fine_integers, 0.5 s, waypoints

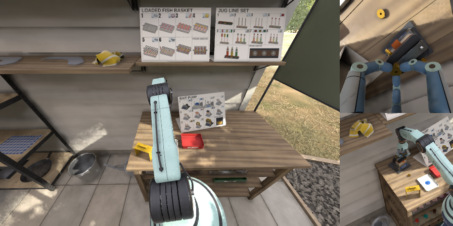R 37 -663 124, 1 0 -100, 46 -89 0, 19, tips 0 -18 132, 15 8 132, -15 9 132. Base. Head -90 38. Camera -26 124 718, 0 -79 -61, -100 0 0
3681,-66333,12384,-30494,-7471,-134,1904,0,-1784,13185,1536,781,13189,-1498,900,13226,0,0,0,-15666,6552

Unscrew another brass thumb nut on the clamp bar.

3545,-66424,12379,-22609,-21837,-14,417,0,-1225,12887,671,433,12580,-577,482,12658,-6,10,0,-15661,6552
